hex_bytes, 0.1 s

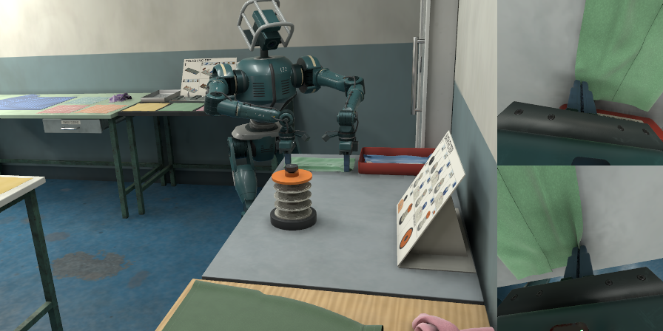R 122 698 2098, 0 100 -1, -27 -1 -96, 2. L 354 698 2032, 0 100 0, 28 0 96, 2. Base. Camera 712, -2 31 95, 100 6 0

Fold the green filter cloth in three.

7FD7FA7F37F88057F4FFF8038077F38197FF801F91800800800
